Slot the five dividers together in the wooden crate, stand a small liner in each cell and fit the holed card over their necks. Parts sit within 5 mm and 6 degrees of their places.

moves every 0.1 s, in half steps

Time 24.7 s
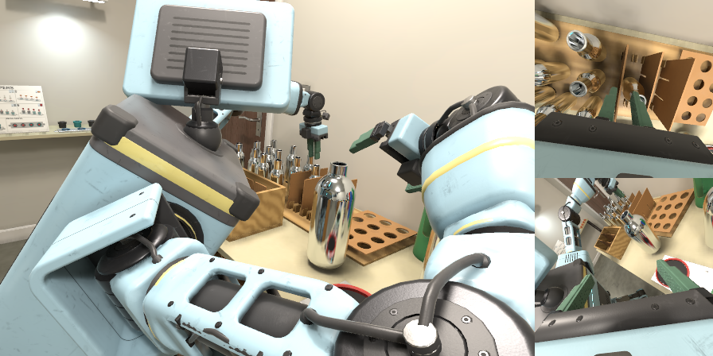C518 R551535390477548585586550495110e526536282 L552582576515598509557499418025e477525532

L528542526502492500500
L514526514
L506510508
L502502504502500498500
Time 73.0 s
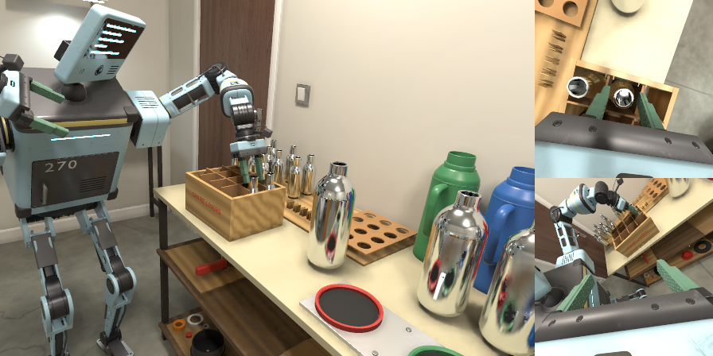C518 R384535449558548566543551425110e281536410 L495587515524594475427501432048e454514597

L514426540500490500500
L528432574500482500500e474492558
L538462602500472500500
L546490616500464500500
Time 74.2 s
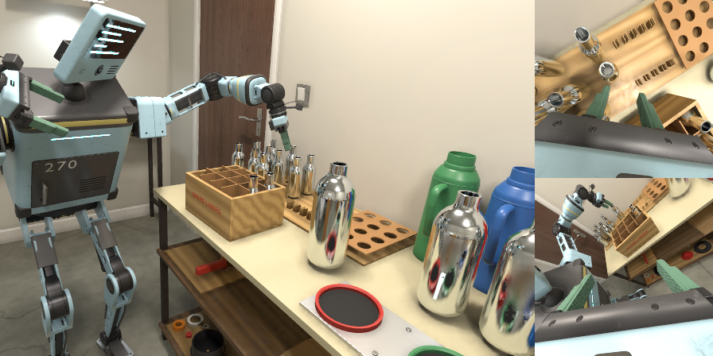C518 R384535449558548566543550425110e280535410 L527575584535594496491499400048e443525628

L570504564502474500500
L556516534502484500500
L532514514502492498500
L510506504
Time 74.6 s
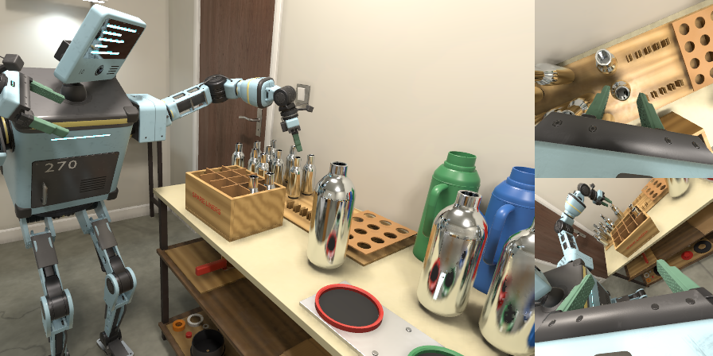C518 R385535449558548566543551425110e281536410 L537578590535594500501500400048e448526624

hold
L500500500500500500500
hold
hold
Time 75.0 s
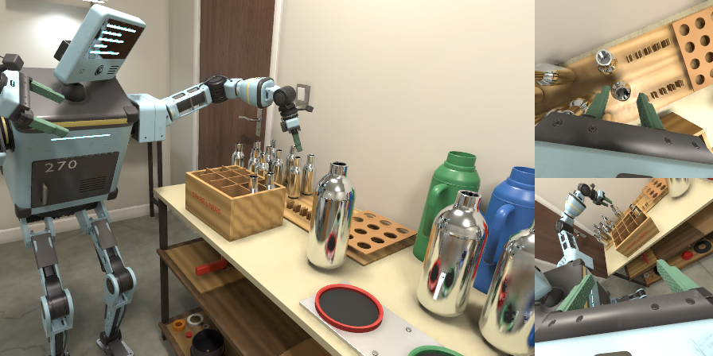C518 R384535449558548566543551425110e281535410 L537578590535593500501500400048e448526624

L502526498
L504554498
L504566498
L504558498
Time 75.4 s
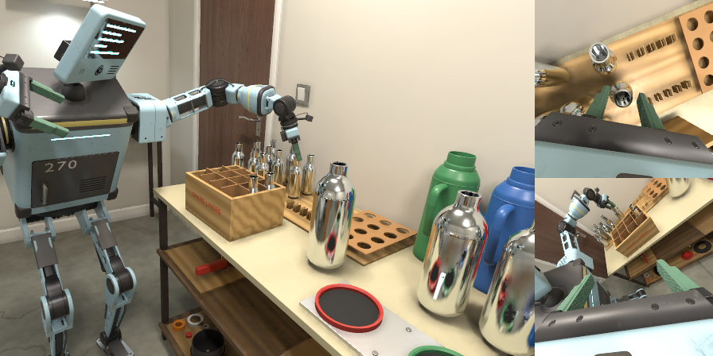C518 R384535449558548566543551425110e281536410 L538588590535594500501500400048e449530624

L502538500
L500518500500500500472
hold
hold
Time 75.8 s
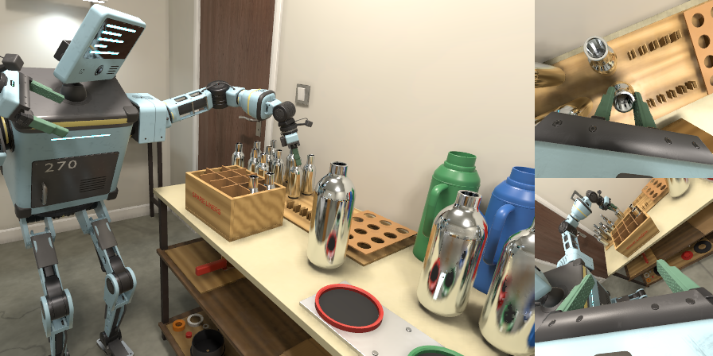C518 R384535449558548566543551425110e281535410 L538592590535594501501500400032e450532624

L500500500
L500494500
L498468496
L492434488500502500500e490468494
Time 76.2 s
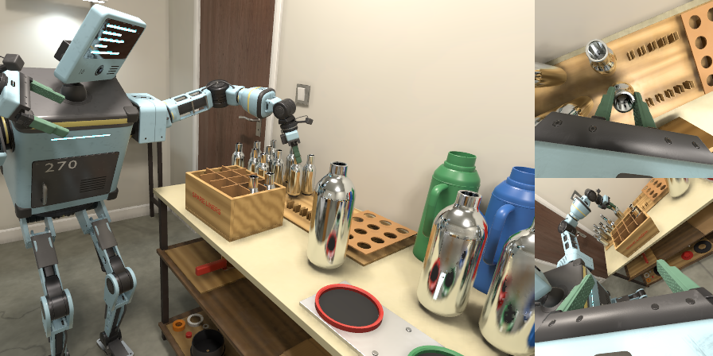C518 R385535449558548566543551425110e281536410 L537588589535594500501500400031e449531624

L478410468500514500500e484458494
L466400446500528498500e482460496
L454406428500538500500e482464496
L446416418500544500500e484464492
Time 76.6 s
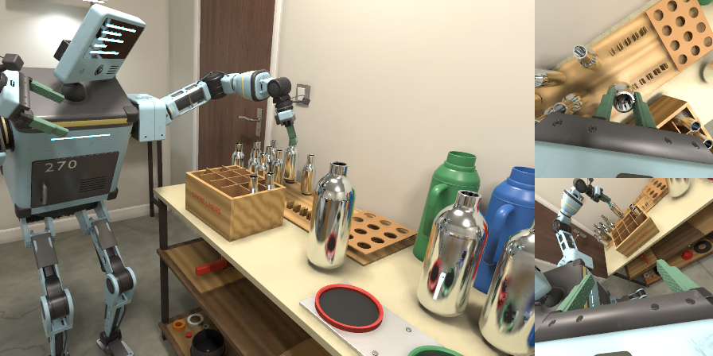C518 R384535449558548566543551425110e281535410 L529567576535593492479500402031e446523623

L442424412500548500500
L440428408500548500500
L438430406500546500500
L436434404500546500500
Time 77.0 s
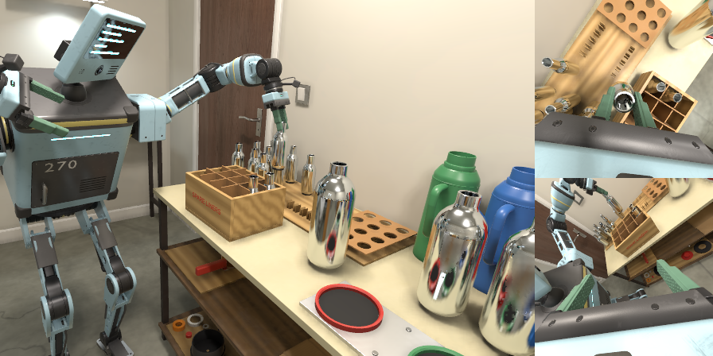C518 R384535449558548566543551425110e281535410 L516552556530594481446501416031e444515619

L436440404498546500500
L434444400498548500500
L434454398500548500500
L432464396500546500500
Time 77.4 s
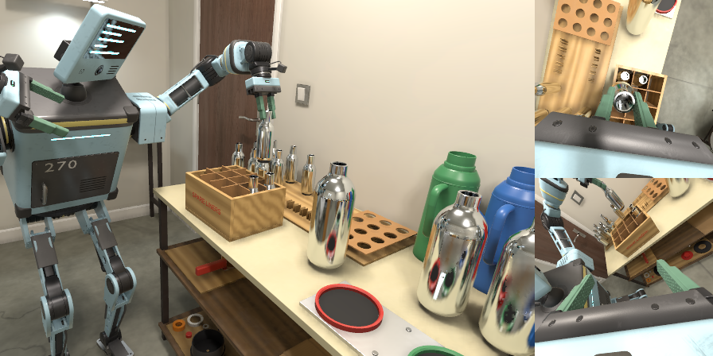C518 R384535449558548566543550425110e281535410 L501541534521594472420500440031e444508611

L430480392500546500500
L430498392500546500500
L432526396498546500500e510488450
L440548408498542500500
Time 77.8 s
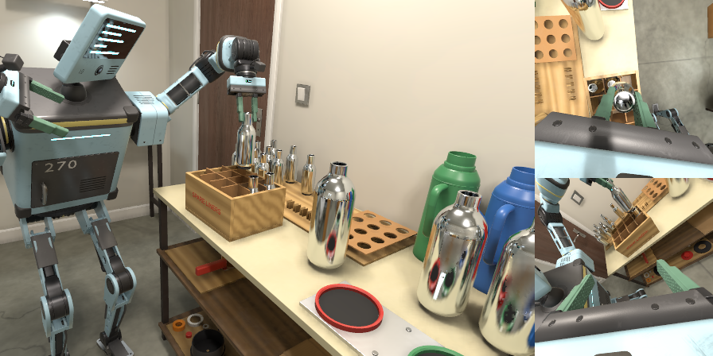C518 R384535449558548566543550425110e281535410 L486543511510594466404500472031e445504599

L460560438498526500500
L480558468
L494538488
L498518496500500500500
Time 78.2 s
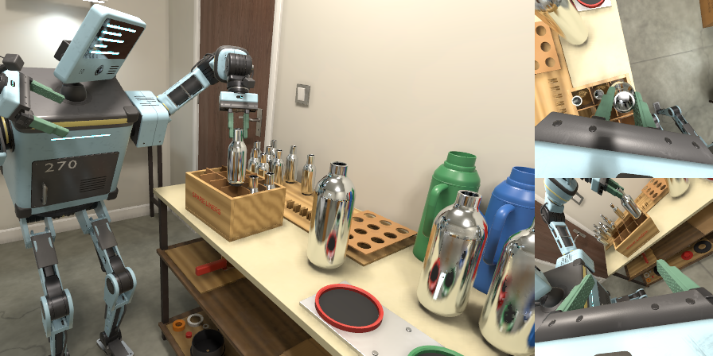C518 R384535449558548566543551425110e281535410 L482553504508593465402500479031e448505595

hold
hold
hold
L502528496502500500500
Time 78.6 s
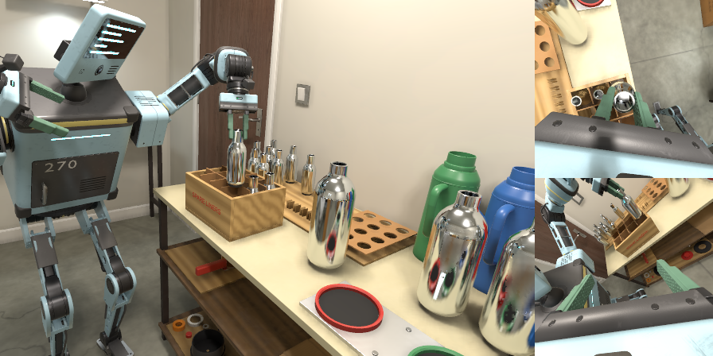C518 R384535449558548566543551425110e281535410 L482554504508593465402500479031e448506595

L502560492
L500588492
L500602496
L500608500
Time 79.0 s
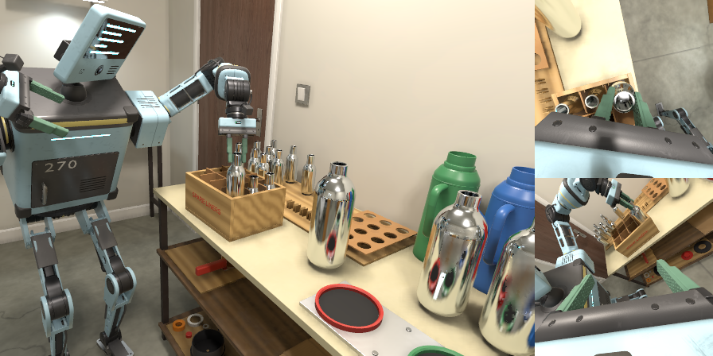C518 R384535449558548566543551425110e281535410 L482574503507594466402500479031e452510594

L500604502
L498584500
L498556500e508508488
L500534500
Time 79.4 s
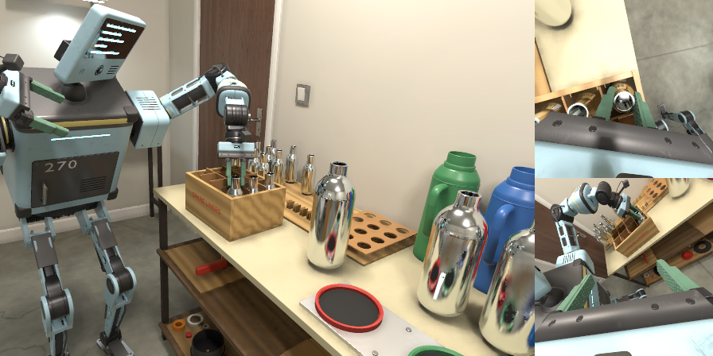C518 R384535449558548566543551425110e281535410 L481590503507594466402500479031e455514592

L500518500
L500508500
hold
hold
L500502500502500500517
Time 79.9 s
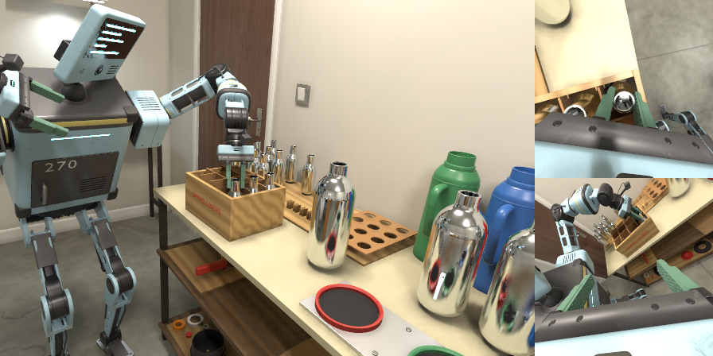C518 R384535449558548566543551425110e281535410 L481592503507594466402500479031e455515592

hold
L500502502
hold
L502482502
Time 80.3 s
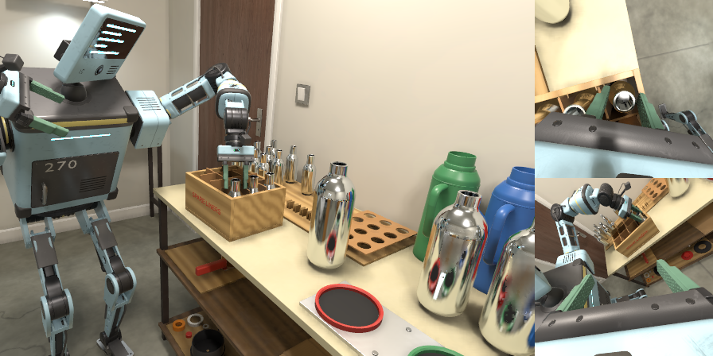C518 R384535449558548566543551425110e281535410 L481592503507594467402500479048e455515591

L504452506
L520434528498492500500
L546436562500478500500
L568454588500468502500
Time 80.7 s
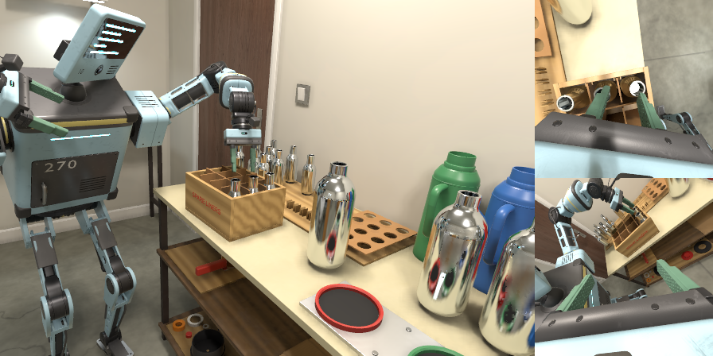C518 R384535449558548566543551425110e280535410 L488579512511594467405500469048e453513599

L578476600500462502500
L582490604502458500500e486516556
L582494606502456500500e486514548
L580494606500458500500e488518544
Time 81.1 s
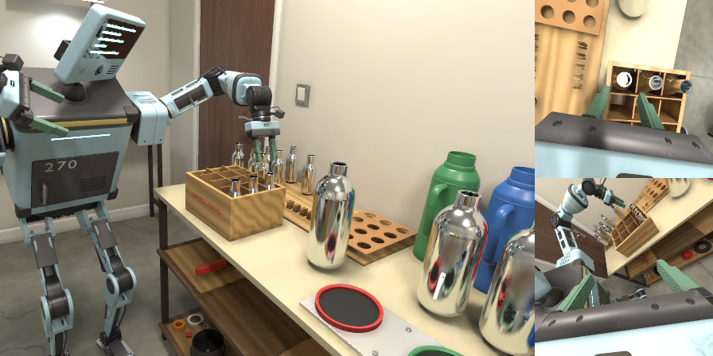C518 R384535449558548566543551425110e280535410 L506576535520594472419499441048e450518612

L578496608500458500500
L578496610502456502500
L580496610502456502500
L578496610502456500500
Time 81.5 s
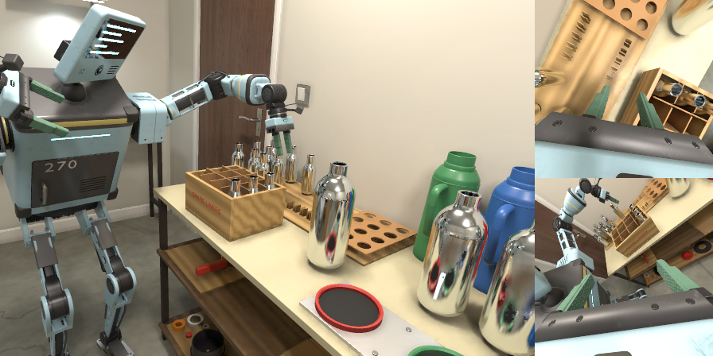C518 R384535449558548566543551425110e280535410 L521575556526594478439499421048e449522619

L578496612502456500500e500506504
L576496612502456500500e506500492
L574496610502456500500
L576496612502456500500
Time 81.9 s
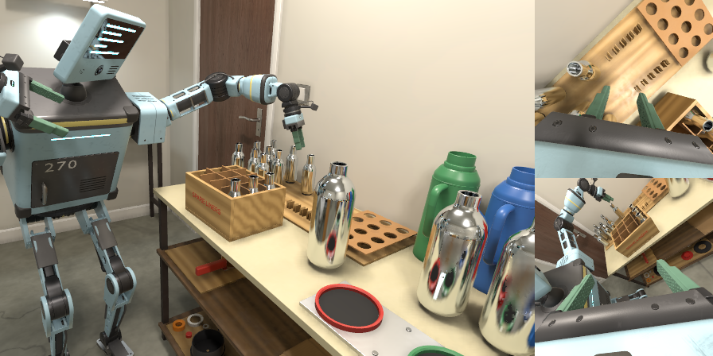C518 R384535449558548566543551425110e280536410 L539574583531595490472499404048e450524618

L576498614502456500500
L564508600502462500500
L548522572502476500500
L532524546502488498500
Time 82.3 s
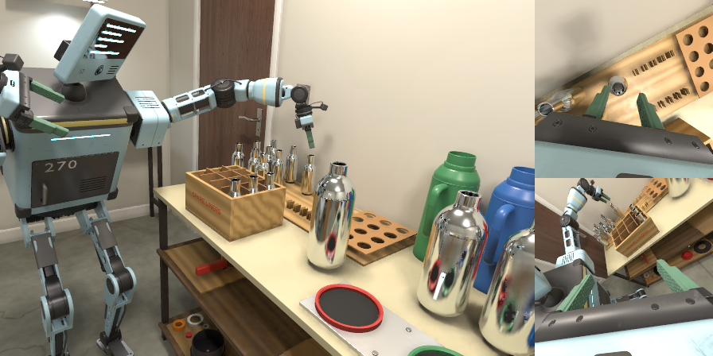C518 R384535449558548566543551425110e281535410 L551577602532595498494500400048e456529610

L514514520
L504502504
hold
hold
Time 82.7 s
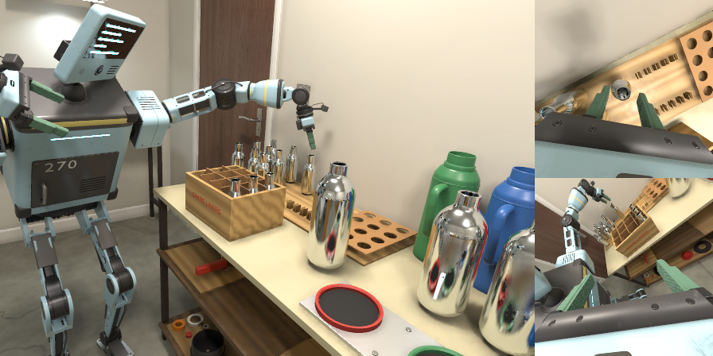C518 R384535449558548566543550425110e281535410 L552577604533594499495500400048e458530610

hold
hold
L502500498
hold
hold
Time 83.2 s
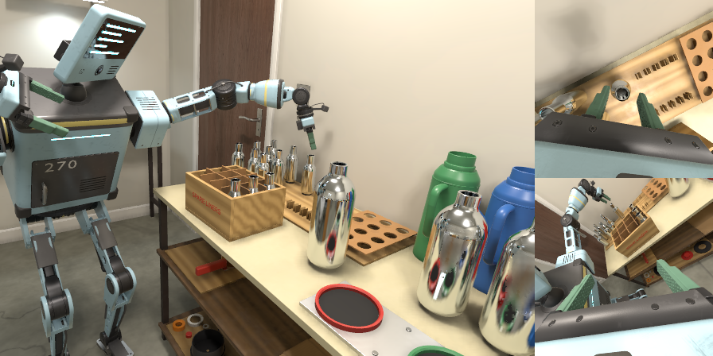C518 R384535449558548566543551425110e281535410 L553577603533594499495500400048e458530609

hold
L500528500500498502500
L500556498
L502566500
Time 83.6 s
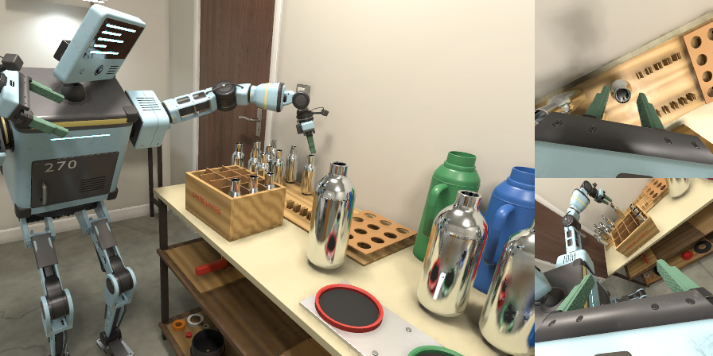C518 R384535449558548566543551425110e281536410 L553584603532595499496500400048e458532610

L502556500
L500538500
L500518498500500500472
hold
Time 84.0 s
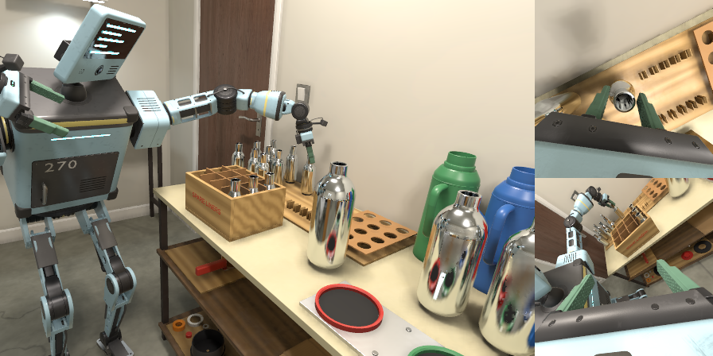C518 R384535449558548566543551425110e281535410 L553592603532595499496500400048e459536611

L500500500
hold
L498494500
L494466496
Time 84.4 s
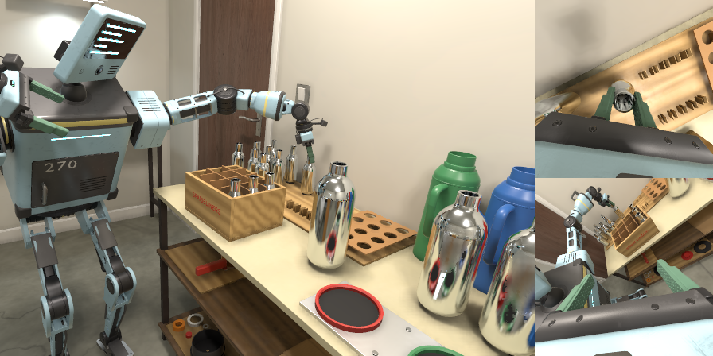C518 R384535449558548566543551425110e281535410 L553592603532595499496500400032e458535611

L488434488498502500500
L470414466500514500500e476454512
L450408444500528498500e464448528
L434418426500538498500e460456536
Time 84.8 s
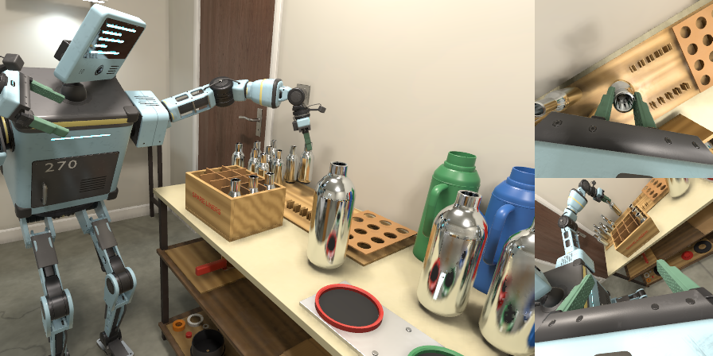C518 R384535449558548566543551425110e281536410 L548578598532595496489500401032e453527615

L426432418500542500500e464466532
L424438414500542500500e468470524
L422442412500542500500
L420446410500542502500
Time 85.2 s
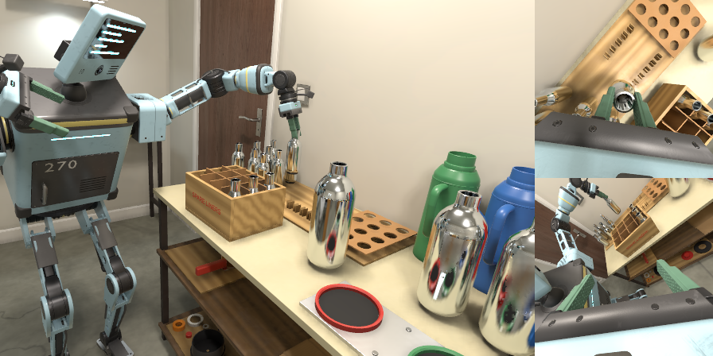C518 R384535449558548566543551425110e281536410 L530561578530594486456500410032e446520621

L418448408500542502500
L418456406500544500500
L416464402500544500500
L416476400500542500500e492474484
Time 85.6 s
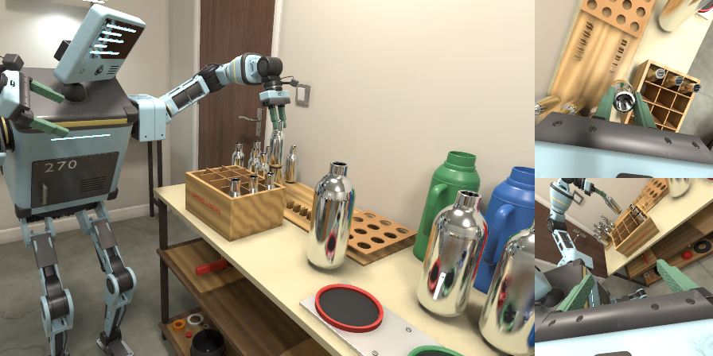C518 R384535449558548566543551425110e281536410 L512552557523595478430501429032e443515620

L420490404498540500500e496478482
L438508422498530502500
L458520446500518502500
L478518470
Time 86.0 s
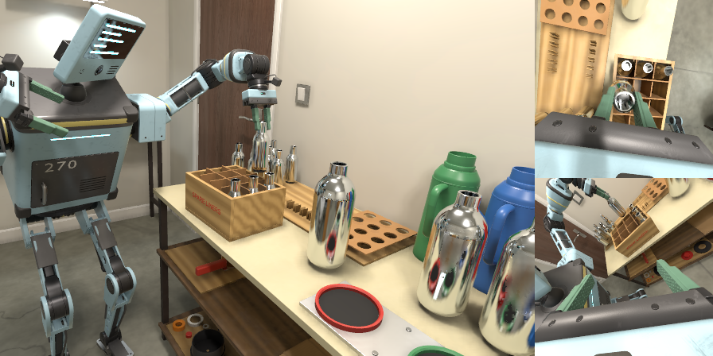C518 R384535449558548566543551425110e281535410 L499552542518595473416500445032e443512617

L490508488
L496502496
hold
hold
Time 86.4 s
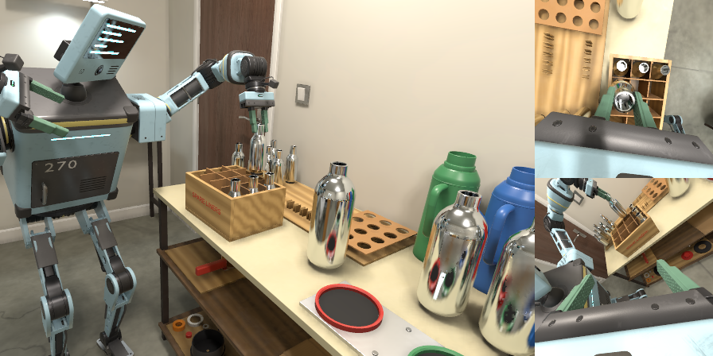C518 R384535449558548566543551425110e281535410 L497554539517595473415500447032e443512616

L498528498
L498560498498500500500
L498586500
L500602500
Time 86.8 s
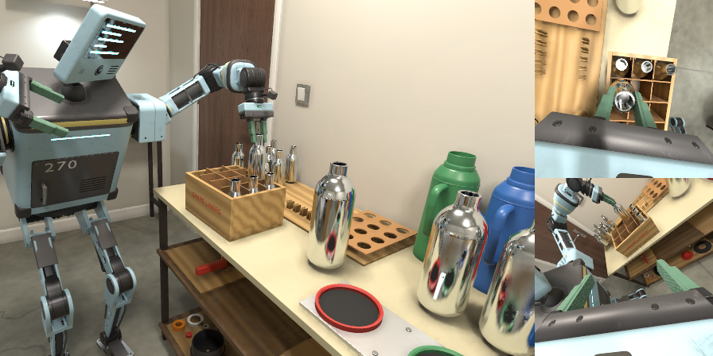C518 R384535449558548566543551425110e281536410 L497565539517594472415500447032e445517619

L500608500e516534510
L498604500
L498582500
L500558500
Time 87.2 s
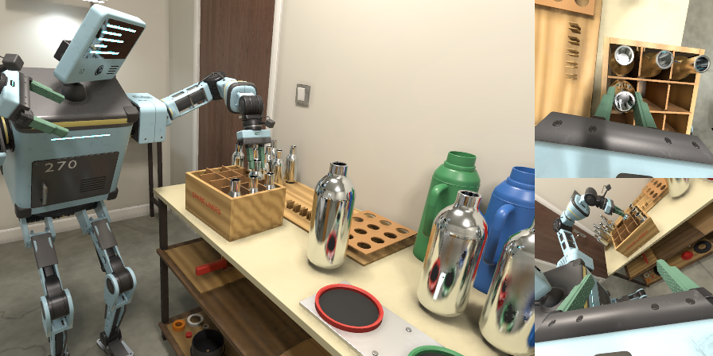C518 R384535449558548566543551425110e281535410 L497587539517594472415499447032e448524620

L500536500
L500518500
L498508502
hold
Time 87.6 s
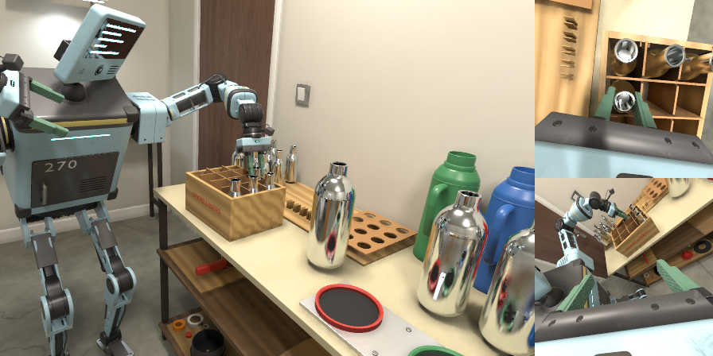C518 R384535449558548566543551425110e281535410 L496592539517594472415500447032e449525620

hold
hold
L500504500502500502516
hold
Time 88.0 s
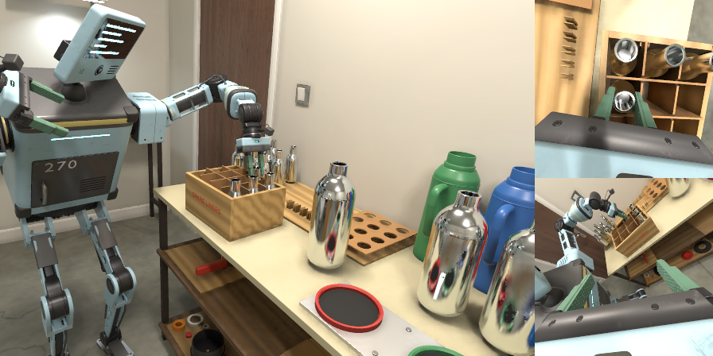C518 R384535449558548566543551425110e281535410 L496592539517595472415499447038e449525620

L500502500500500500500
hold
L500482504
L500454508
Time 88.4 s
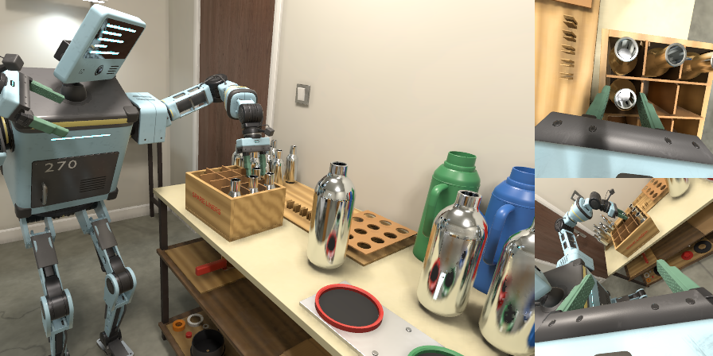C518 R384535449558548566543551425110e281535410 L496591539517594472415499447048e449525620

L502436530500496500500
L504430562502488502500e468498540
L506440590502478502500e460506552
L508458604504472504500e454508556
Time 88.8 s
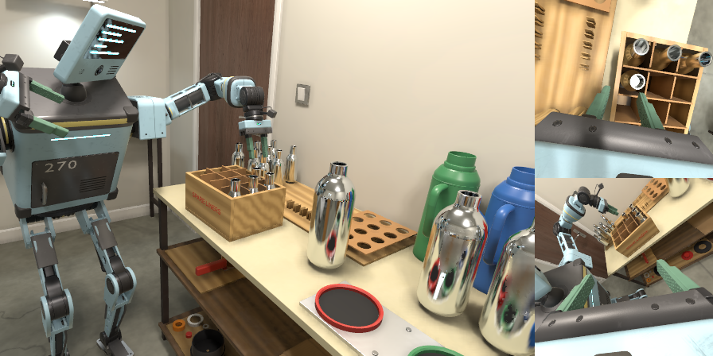C518 R384535449558548566543551425110e281536410 L497577551519595474420499439048e443525629

L510476612504468504500e450500550
L512482616504466504500e444486542
L514486620506462504500
L518494620506458506500
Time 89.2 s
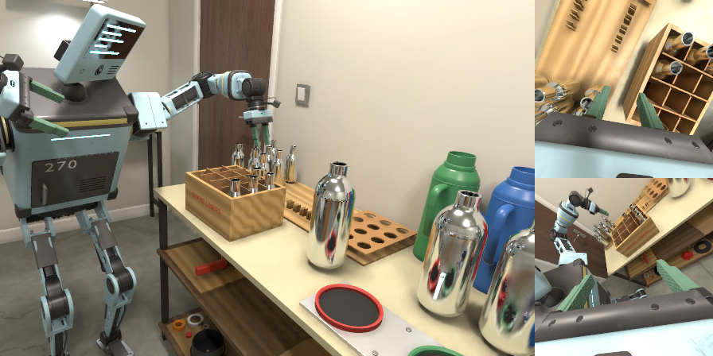C518 R384535449558548566543551425110e281536410 L500573573522596480435499424048e431524638

L516510606504464504500
L510530572504480502500
L506536540
L504522516502496500500
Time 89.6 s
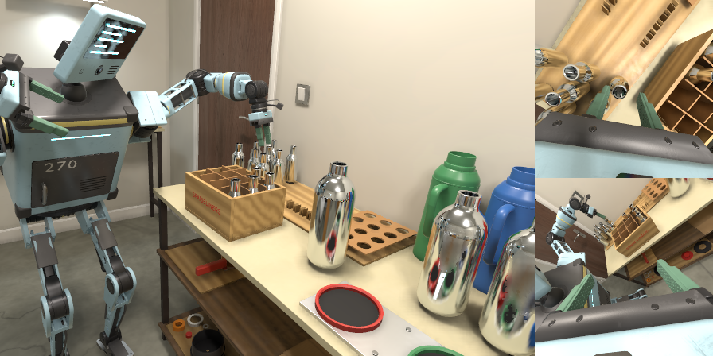C518 R384535449558548566543551425110e281536410 L502577593523597487453500412048e425523642

hold
hold
hold
hold
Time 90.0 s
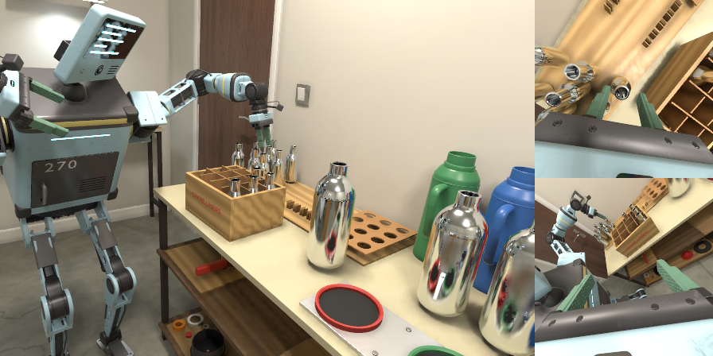C518 R384535449558548566543551425110e281536410 L503578593523597488454500411048e425523642

L500526502
L498554502500502502500
L498564500
L500558500500500500500
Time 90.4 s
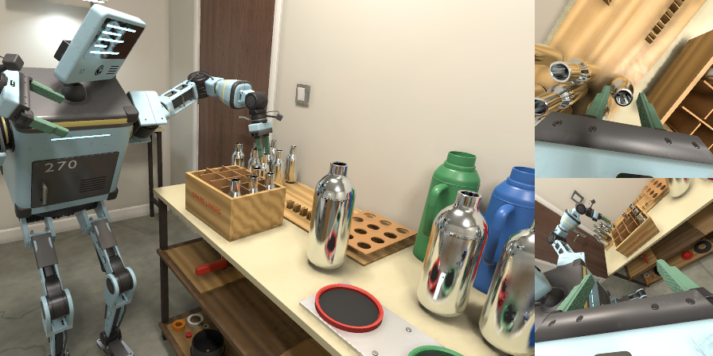C518 R384535449558548566543551425110e281535410 L502589594522597488453500412048e426525643

L500538500
L500518500500500500473
L500506500
hold
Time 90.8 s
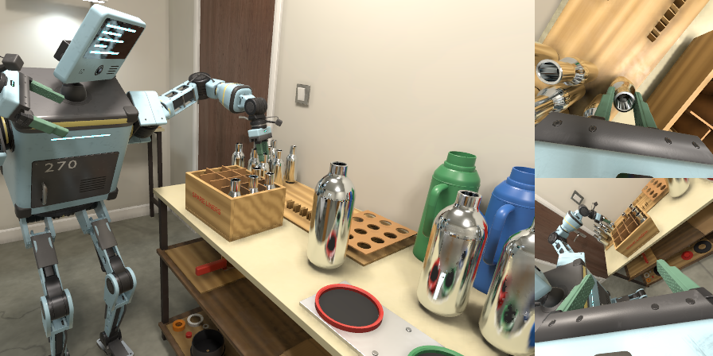C518 R384535449558548566543551425110e281535410 L502592594522597488453500412030e427526643

hold
L500494500
L498466498
L496432492500502500500
